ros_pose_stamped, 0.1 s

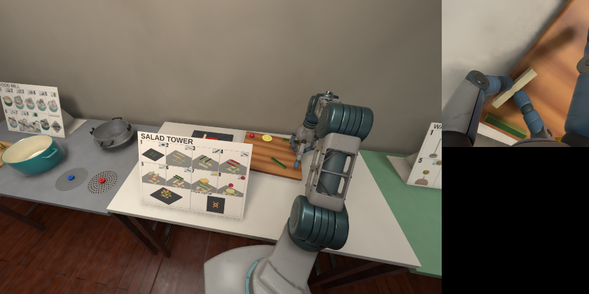R 579 -310 38, 0 0 -100, 50 86 0, 8, tips 0 -19 157, 121 0 141, 0 9 157, -121 0 141. Base. Camera 21 153 669, 70 -8 -71, -12 -99 0
pose: {position: {x: 0.5788, y: -0.3105, z: 0.0384}, orientation: {x: -0.260, y: -0.966, z: -0.001, w: 0.001}}
gripper: {position: 0.0083}
thumb: {thumb_x: 0.0000, thumb_y: -0.0185, thumb_z: 0.1573}
index: {index_x: 0.1210, index_y: 0.0000, index_z: 0.1408}
middle: {middle_x: 0.0000, middle_y: 0.0088, middle_z: 0.1569}
ring: {ring_x: -0.1209, ring_y: 0.0000, ring_z: 0.1411}
base: {forward: 0.0000, left: 0.0000, turn_left: 0.000}

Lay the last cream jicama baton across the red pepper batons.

pose: {position: {x: 0.5798, y: -0.3101, z: 0.0562}, orientation: {x: -0.260, y: -0.966, z: -0.001, w: 0.000}}
gripper: {position: 0.0000}
thumb: {thumb_x: 0.0000, thumb_y: -0.0150, thumb_z: 0.1559}
index: {index_x: 0.1149, index_y: 0.0000, index_z: 0.1453}
middle: {middle_x: 0.0000, middle_y: 0.0050, middle_z: 0.1548}
ring: {ring_x: -0.1173, ring_y: 0.0000, ring_z: 0.1441}
